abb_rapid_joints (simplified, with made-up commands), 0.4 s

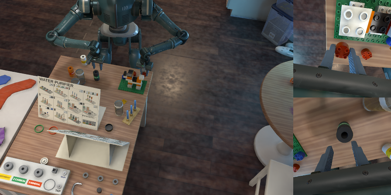R joints 65 42 -77 120 -108 96 91, 369 -135 111, 0 0 -100, -28 -96 0, 42. L joints 61 51 -75 115 71 -90 -138, 395 201 81, 0 0 -100, -34 -94 0, 30. Torso joints 376. Base. Camera 1680 146 1567, -58 4 -81, 1 100 4
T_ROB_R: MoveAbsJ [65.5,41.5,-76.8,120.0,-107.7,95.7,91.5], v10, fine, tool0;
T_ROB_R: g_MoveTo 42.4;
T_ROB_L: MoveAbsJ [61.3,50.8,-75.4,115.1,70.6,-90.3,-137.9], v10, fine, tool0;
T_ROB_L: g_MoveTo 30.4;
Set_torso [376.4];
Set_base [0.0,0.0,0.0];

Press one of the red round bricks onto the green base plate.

T_ROB_L: MoveAbsJ [58.0,47.8,-77.0,106.8,66.2,-85.6,-136.8], v150, fine, tool0;
T_ROB_L: g_MoveTo 0.0;
Set_base [0.0,-0.1,0.0];
